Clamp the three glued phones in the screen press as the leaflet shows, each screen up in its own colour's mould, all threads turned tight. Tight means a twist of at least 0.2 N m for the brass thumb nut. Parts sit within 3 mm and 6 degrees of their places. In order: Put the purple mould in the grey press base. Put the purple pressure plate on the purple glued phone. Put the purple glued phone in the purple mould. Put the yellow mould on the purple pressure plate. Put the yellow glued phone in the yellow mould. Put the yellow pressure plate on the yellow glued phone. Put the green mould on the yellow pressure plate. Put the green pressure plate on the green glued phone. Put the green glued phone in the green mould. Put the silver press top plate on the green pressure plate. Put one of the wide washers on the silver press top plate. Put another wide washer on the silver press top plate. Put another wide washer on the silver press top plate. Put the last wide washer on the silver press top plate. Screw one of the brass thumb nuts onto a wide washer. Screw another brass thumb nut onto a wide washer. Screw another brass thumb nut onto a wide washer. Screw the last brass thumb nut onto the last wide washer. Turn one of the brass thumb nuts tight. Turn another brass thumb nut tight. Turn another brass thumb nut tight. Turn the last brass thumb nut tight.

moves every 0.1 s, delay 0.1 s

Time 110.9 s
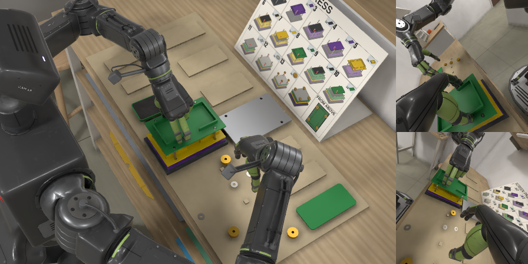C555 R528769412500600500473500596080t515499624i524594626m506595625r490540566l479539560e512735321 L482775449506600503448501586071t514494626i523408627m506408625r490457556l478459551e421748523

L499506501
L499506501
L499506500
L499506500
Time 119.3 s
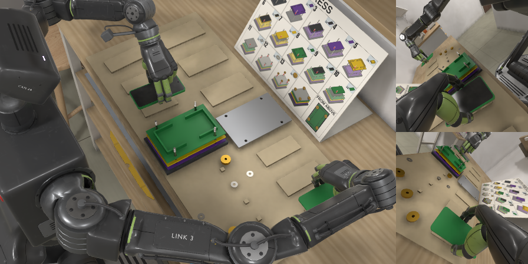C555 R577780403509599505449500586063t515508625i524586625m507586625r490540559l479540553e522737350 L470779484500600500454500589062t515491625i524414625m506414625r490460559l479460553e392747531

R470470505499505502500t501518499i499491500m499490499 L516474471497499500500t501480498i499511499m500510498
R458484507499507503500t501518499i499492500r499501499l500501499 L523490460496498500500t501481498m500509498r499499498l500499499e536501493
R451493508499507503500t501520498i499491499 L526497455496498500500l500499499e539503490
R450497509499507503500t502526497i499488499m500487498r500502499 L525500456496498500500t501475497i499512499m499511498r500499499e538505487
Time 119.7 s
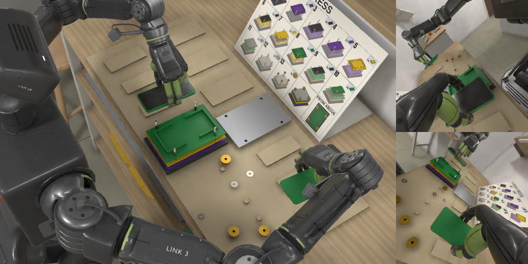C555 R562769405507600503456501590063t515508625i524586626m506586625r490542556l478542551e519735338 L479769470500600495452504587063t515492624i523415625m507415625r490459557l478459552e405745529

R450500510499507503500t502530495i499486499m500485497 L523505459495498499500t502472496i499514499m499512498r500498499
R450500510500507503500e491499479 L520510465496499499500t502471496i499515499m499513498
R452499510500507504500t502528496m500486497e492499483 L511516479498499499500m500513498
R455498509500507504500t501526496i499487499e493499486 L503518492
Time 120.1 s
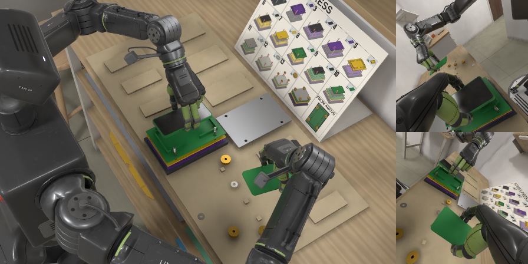C555 R541769409504600501466501594062t515508624i524586625m506586625r490543556l478542551e515735326 L489773453500599489450509586062t515492624i523415625m506415625r490457556l478459551e420748523

R465499507500505502500t501525497i499488500m500487498e495498490 L499511499499500499500
R477499505500503501500t501523497i500489499m500488498
R488499503t501522498i500490500m500489499
R496499501500501501500t501521498 Lt502472496i499514499
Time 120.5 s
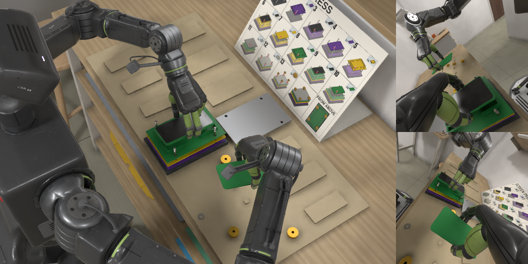C555 R528769412501600500472500596063t515508624i524585625m507585625r490543556l478542551e512735321 L489777452500599489450510586062t515492624i523415625m506415625r490457556l478459551e421751522

hold
Rm499489498 L499499500
hold
Rt501522498m499488498
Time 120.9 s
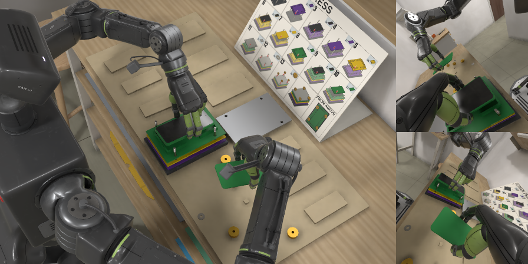C555 R528769412500600500473500596063t515508624i524586626m506586626r490543556l478542551e512735321 L489777452500599489450510586062t515492624i523415625m506415625r490457556l478459551e421751522

Lt502473496m500512498
Rt501524498i499489500
Rt502525497i499488499
Rt502526496m500487497
Rt502529496i499486499m500485497 Lt501474497i499513499
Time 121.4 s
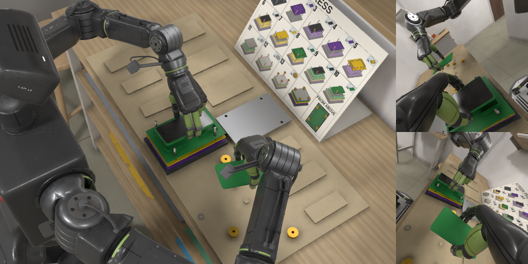C555 R528769412500600500473500596063t515508624i524585626m506586625r490543556l478542551e512735321 L489777452500599489450510586062t515492624i523415625m506415625r490457556l478459551e421751522

L499501500t501475497
Rt501527496i499487499m500486497 L500504500499500499500m499511498
Rt501526497i499488500m500487498 L499507500
Rt501525497i499489499m500488498 L499507501
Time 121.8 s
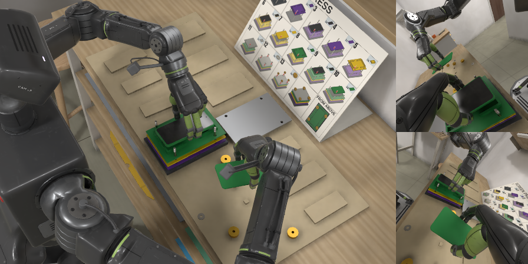C555 R528769412500600500473500596063t515508624i524585625m506585625r490543556l478542551e512735321 L489779451501599488450511586062t515492624i523415625m506415625r490457556l478459551e420752522

Rt501524497 L499504502
Rt502526497i499488499 L500500504
Rt502525497 L500499506
L500499506
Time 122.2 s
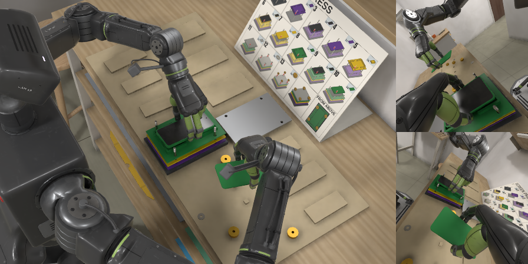C555 R528769412500600500473500596063t515508624i524585625m507585625r490543556l478542551e512735321 L490781453501599488450511586062t515492624i523415625m506415625r490457556l478459551e419753522

L500500502503500500500
L500501500506499501500
L500502500507500501500
L500502499507500500500
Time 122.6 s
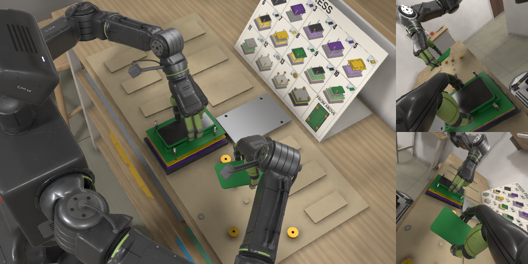C555 R528769412500600500473500596063t515508624i524585625m507585625r490543556l478542551e512735321 L490781453500600492449507586062t516492624i523415625m506415625r490457556l478459551e420752522

L499503499
L499504498502500500500
hold
L499500500501500500500
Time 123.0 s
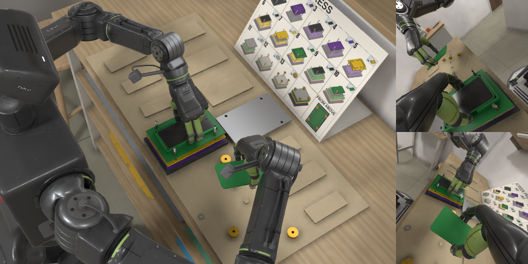C555 R528769412500600500473500596063t515508624i524585625m507585625r490543556l478542551e512735321 L490784453500600499450501587062t515492624i523415625m506415625r490457556l478459551e422752521

hold
L499498500
hold
Rt501524497i499489500m499488498
hold
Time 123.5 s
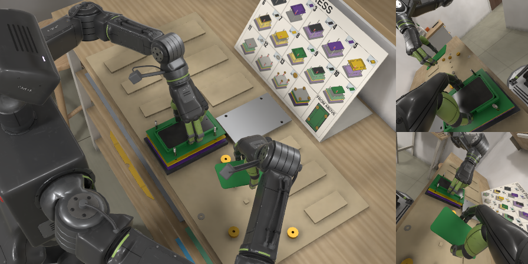C555 R528769412500600500473500596063t515508624i524585625m507585625r490543556l478542551e512735321 L490784453500600499450501586062t515492624i523415625m506415625r490457556l478459551e423751521

hold
Rt501526497 L499499500t500487500i500507500m500506500
Rt501527496i499487499m500487497 Lt500499500i500500501m500501500
Lt500502500i500498500m500498500
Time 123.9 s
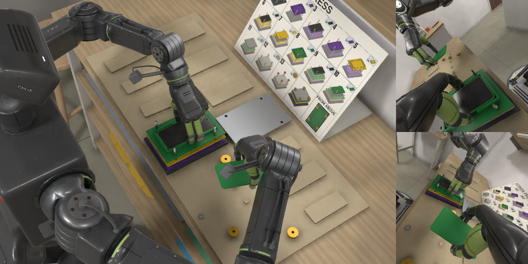C555 R528769412500600500473500596063t515508624i524586626m506585625r490543556l478542551e512735321 L490784453500600499450501586064t515493624i523414625m506414625r490457556l478459551e423751521

Rm500486497 Lt500504500i500496500m500496500
Rm500487498 Lt500507500i500493500m500492500r500501502l500501501
Rt501525497i500488499 Lt500505500i500495500m500495500r500504503l501503503
Rt501524497i500489499m500488498 Lt500502500r500501505l501502505
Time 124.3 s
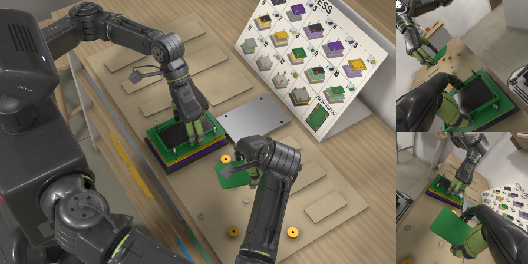C555 R528769412500600500473500596063t515508624i524585626m506585625r490543556l478542551e512735321 L490784453500600499450501586073t515498624i523410626m506410625r490457556l478459551e423751521

Rt501523497 Lr500501504l500501503
R495499504500499500500i499490500 L498494500t500499500l500500502
R489499510501498499500t500522498m499489498 L498484500r500499504l500500502
R481499518502496499500t500521498i499491500 L497471504500499500500r500499504
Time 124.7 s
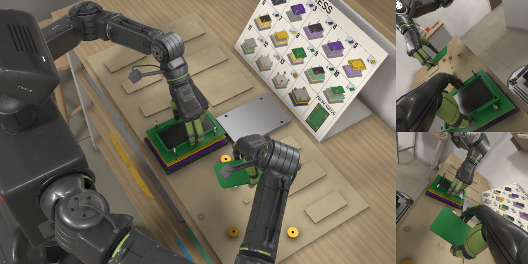C555 R527769414500600500472500596063t515508624i524585625m507585625r490543556l478542551e512735322 L490782453500600499450500586077t515499624i523407625m506407625r490460562l478461556e423751521

R473499526502495499500 L495461510500498500500r500500502l501500502
R468499532502494499500t501523497i499490499 L490466523500497500500r500501501l501500502
R466500535503494498500 L485481539500494500500r500501501
R465500536504494498500 L482494549500493500500e458494519
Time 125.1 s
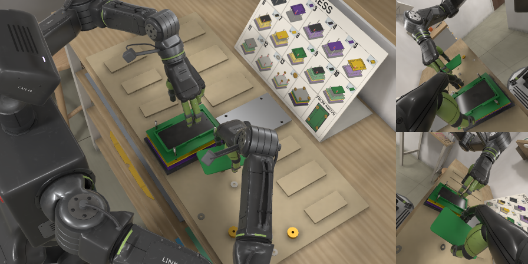C555 R515769426502600504464497593063t515508624i524586625m506585625r490543556l478542551e516737329 L487768460500600500446501584077t515499624i523407625m506407625r490459565l479461559e421744524

R464500536504493499500 L481500551500493500500r500500501l500500501
R465499535503493499500e509503535 L481501550500493500500
R466500534503494499500t501522498e508500535 L481501549500492500500
R468503532504494499500 L482501548500492500500
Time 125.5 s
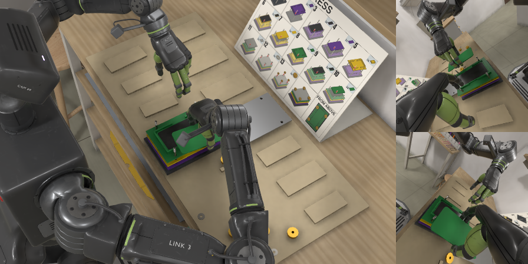C555 R500770442503600509455494589063t515508624i524586625m506586625r490543556l478542551e520739343 L479768483501600499437501578077t515499624i523407625m506407625r490460566l479461560e403742530

R472510528503494500500 L482501546501493501500
R479514520502496500500t501521498 L485500540501494501500
R490517509 L489500529500496500500
R497514501 L494500517500497500500
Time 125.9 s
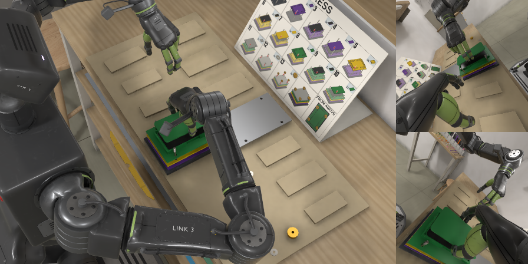C555 R490775454503599512449491585063t515508624i524585625m506585625r490543556l478542551e521741356 L472769502500600499429501571077t515499624i523407625m506407625r490460566l479461560e388741532

R500506498501500500500 L498499505
hold
hold
hold
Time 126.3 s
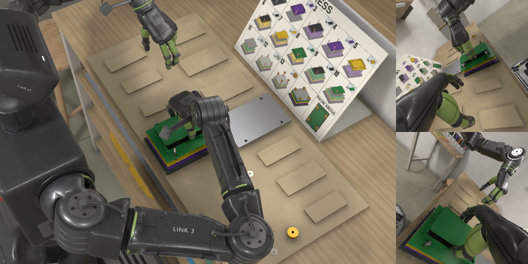C555 R489778454503599513449491585063t515508624i524585625m506585625r490543556l478542551e521744357 L471769505500600499428500569077t515499624i523407625m506407625r490460566l479461560e385741532

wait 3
R500499498 L500499498
hold
L500499498
hold
hold
R500501498501500502500 Lt500494500i500506500m500506500
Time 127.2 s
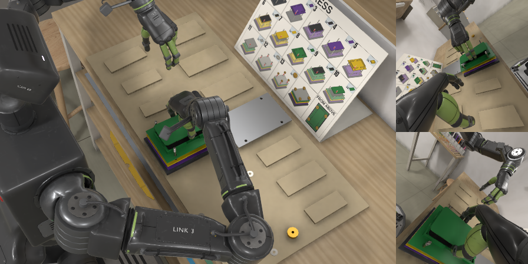C555 R490778453503599513449491585063t515508624i524585625m506585625r490543556l478542551e521744356 L471769505500600499428500569077t515499624i523407625m506407625r490460566l479461560e385741532

R500504498501500503500 Lt500488500i500512500m500512500
R500506498 Lt500488500i500512500m500512500
R499506499 Lt499494500i500505500m500506500
R501504499 Lt500491499i500504499m500505499r500500499l500500499
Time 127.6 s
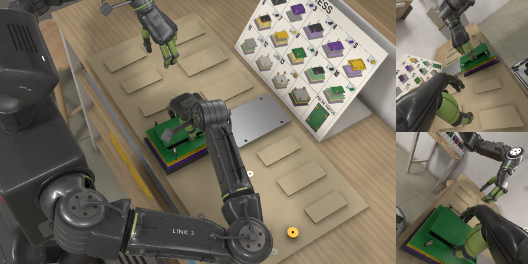C555 R490780453500599514449488585063t515508624i524585625m506585625r490543556l478542551e521745355 L471769505500600499428500569056t516489624i523418625m506418625r490460566l479461560e385741532

R503501498 Lt500498500i500504500m500503500r499500500l500499500
R505500497 Li500501500m500501500r500501500
R505500498 Lt501487498i500508499m500507499r500500499l500500499
R502501499498499498500 Lt500499500i501500500m501500500r501500500l501500500
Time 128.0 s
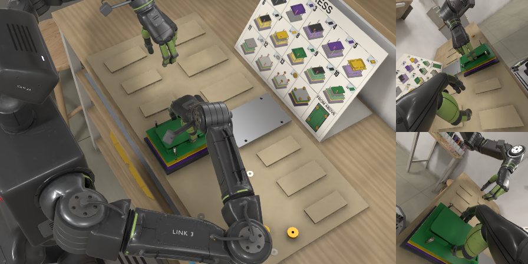C555 R491781453500599513449489585063t515508624i524585625m506585625r490543556l478542551e520746355 L471769505500600499428500569047t515484624i523422625m506422625r490460566l478461559e385741532

R500502499497499495500 Lt500491499i500505500m500505500r500500499l501500499
R499502499497500494500 Lt499506501i500497501m500498501r500500501l500500501
R499502499497501494500
R498501499498500496500 Li500497500m500497500
